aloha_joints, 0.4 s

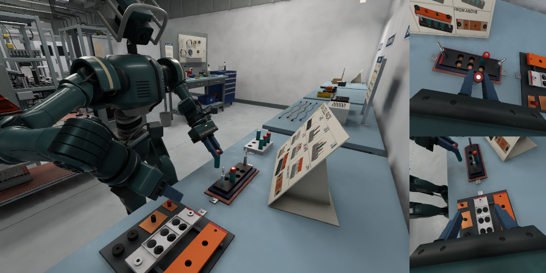R joints 47 66 -34 79 -70 92 -74, 476 -381 158, 10 64 -76, 99 -16 -1, 72. L joints 41 -1 -60 105 1 -99 -127, 471 -73 106, 67 -11 -73, -17 -99 0, 20. Torso joints 423. Base. Camera 714 -645 428, -42 82 -38, 89 46 1
[0.716, -0.016, -1.051, 1.826, 0.026, -1.729, -2.209, 0.18, 0.816, 1.155, -0.586, 1.378, -1.219, 1.603, -1.283, 0.65, 0.423, 0.000, 0.000, 0.000]

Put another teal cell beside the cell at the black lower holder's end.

[0.786, -0.085, -1.030, 1.625, 0.054, -1.616, -2.226, 0.10, 0.816, 1.156, -0.585, 1.379, -1.218, 1.602, -1.283, 0.65, 0.424, 0.000, 0.000, 0.000]
